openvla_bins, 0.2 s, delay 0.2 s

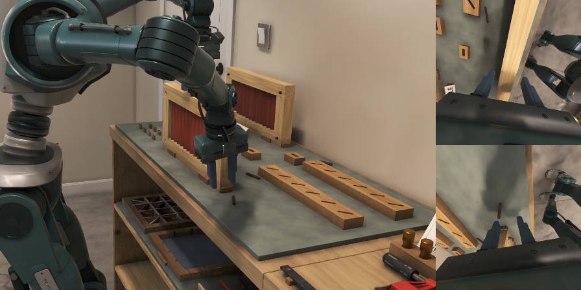R 11 79 1232, 4 85 53, -90 26 -35, 36. L -58 -159 1438, -5 96 27, -91 7 -42, 56. Base. Camera 484, 4 -96 -27

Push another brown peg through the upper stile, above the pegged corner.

135 139 127 113 151 145 84 128 128 128 128 128 128 129 128 128 128
